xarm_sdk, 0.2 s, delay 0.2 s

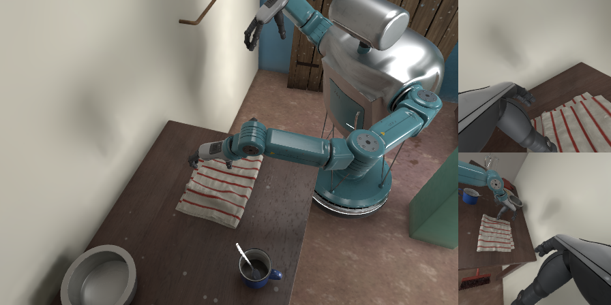R 463 -132 347, 0 0 -100, 100 0 0, 96, tips 15 -12 123, 21 106 124, 4 106 125. L 766 81 139, 0 -18 -98, -85 52 -10, 88, tips 15 5 124, 21 -99 125, 4 -99 125. Camera 925 627 903, -23 -58 -78, -90 43 -5
right.set_servo_cartesian([462.8, -132.0, 346.5, -180.0, 0.0, 90.0])
right.set_gripper_position(850)
right.move_thumb(15.0, -12.0, 123.1)
right.move_index(21.2, 105.6, 124.3)
right.move_middle(4.0, 106.3, 125.3)
left.set_servo_cartesian([765.6, 80.8, 139.1, -174.2, -9.0, -122.1])
left.set_gripper_position(782)
left.move_thumb(15.1, 4.8, 124.5)
left.move_index(20.9, -98.5, 125.2)
left.move_middle(4.1, -98.6, 125.2)

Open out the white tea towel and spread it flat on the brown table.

right.set_servo_cartesian([462.9, -132.1, 346.3, -180.0, 0.0, 90.0])
left.set_servo_cartesian([760.3, 18.2, 122.3, -178.4, -1.1, -132.5])
left.set_gripper_position(785)
left.move_thumb(15.2, 5.2, 124.6)
left.move_index(20.8, -98.6, 125.2)
left.move_middle(4.1, -98.7, 125.2)
